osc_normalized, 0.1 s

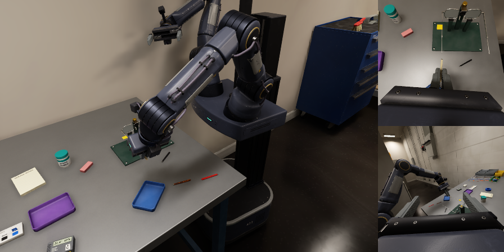R 317 -75 342, 49 87 -7, 86 -49 -11, 110. L 556 283 98, 9 -52 -85, -99 -10 -4, 5. Camera 687 869 570, -37 -75 -54, -89 46 -4

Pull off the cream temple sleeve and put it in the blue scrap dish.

[0.000, 0.000, 0.000, 0.000, 0.000, 0.000, -1.00, 0.003, 0.015, 0.002, 0.052, -0.091, -0.154, 0.99]
